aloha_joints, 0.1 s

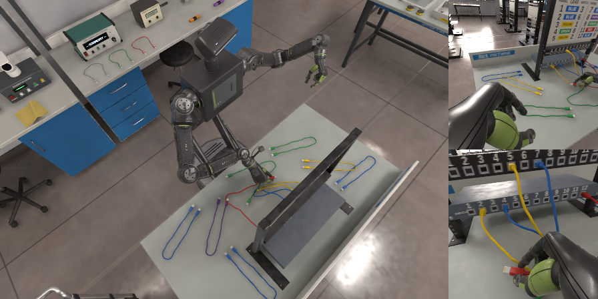R joints 55 38 -90 111 3 -67 138, 501 -60 58, 34 54 -77, 85 -53 0, 2, tips 15 34 125, 16 59 126, 7 44 66, -10 42 58, -21 41 53. L joints -3 54 47 104 102 -102 11, 333 417 287, -11 -63 -77, -99 17 0, 14, tips 15 -27 124, 15 -67 126, 6 -43 74, -10 -41 66, -22 -40 59. Torso joints 450. Base. Camera 767 -560 1322, -39 31 -87, 69 72 -6
[-0.045, 0.950, 0.826, 1.814, 1.781, -1.777, 0.196, 0.14, 0.015, -0.027, 0.124, 0.015, -0.067, 0.126, 0.006, -0.043, 0.074, -0.010, -0.041, 0.066, -0.022, -0.040, 0.059, 0.962, 0.655, -1.574, 1.942, 0.057, -1.172, 2.408, 0.02, 0.015, 0.034, 0.125, 0.016, 0.059, 0.126, 0.007, 0.044, 0.066, -0.010, 0.042, 0.058, -0.021, 0.041, 0.053, 0.450, 0.000, 0.000, 0.000]

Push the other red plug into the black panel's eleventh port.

[-0.047, 0.948, 0.826, 1.814, 1.780, -1.777, 0.194, 0.15, 0.015, -0.026, 0.124, 0.015, -0.068, 0.126, 0.006, -0.043, 0.074, -0.010, -0.041, 0.066, -0.022, -0.040, 0.059, 0.963, 0.669, -1.555, 2.118, 0.064, -1.410, 2.460, 0.00, 0.016, 0.042, 0.123, 0.017, 0.050, 0.124, 0.007, 0.044, 0.066, -0.010, 0.042, 0.059, -0.021, 0.041, 0.053, 0.451, 0.000, 0.000, 0.000]
